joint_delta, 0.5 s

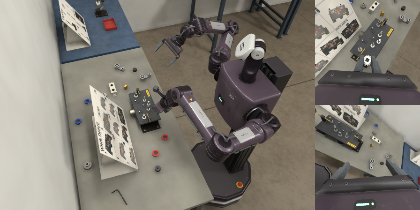R joints 85 134 -42 142 -71 22 -99, 325 -431 244, 68 -7 -73, 39 -82 43, 110. L joints 105 16 -86 100 -64 1 -62, 474 -135 165, 27 -49 -83, -87 -49 0, 21. Torso joints 669. Base. Camera 744 665 1224, -21 -60 -77, -94 33 0

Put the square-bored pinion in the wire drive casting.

R501500502501499501502500 L483314467303556512425479 B500500500
